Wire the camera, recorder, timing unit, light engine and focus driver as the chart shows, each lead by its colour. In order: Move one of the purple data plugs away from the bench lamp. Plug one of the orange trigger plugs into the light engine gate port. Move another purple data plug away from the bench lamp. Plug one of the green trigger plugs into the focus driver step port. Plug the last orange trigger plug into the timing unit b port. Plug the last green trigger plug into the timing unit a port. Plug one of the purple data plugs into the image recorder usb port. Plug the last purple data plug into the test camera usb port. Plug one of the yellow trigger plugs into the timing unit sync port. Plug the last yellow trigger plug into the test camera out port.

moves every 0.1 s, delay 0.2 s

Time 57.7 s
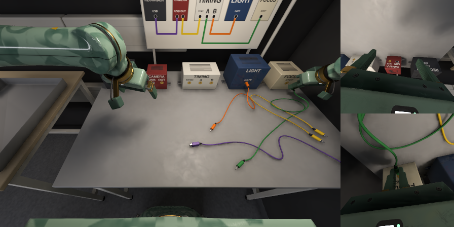C552 R649604373500586551400500499010e619559278 L475578333511591541403500526110e399522292 E500552

R500499505
R500499505
R500499506
R499499506
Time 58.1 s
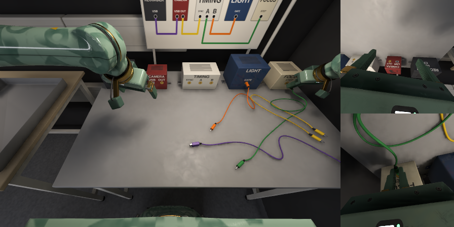C552 R649604375500586551400500499010e616557282 L475578333511591541403500526110e399522292 E500552

R500499507
R500499508
R500499507
R499499507e485479515
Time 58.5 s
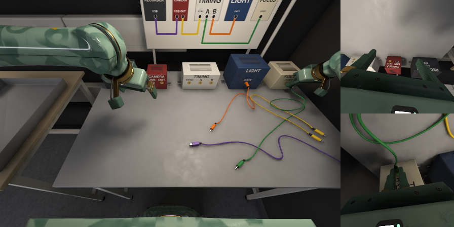C552 R649604377499586550400500499010e613554287 L475578333511591541403500526110e399522292 E500552

R498499507e488483512
Re494493505
hold
hold
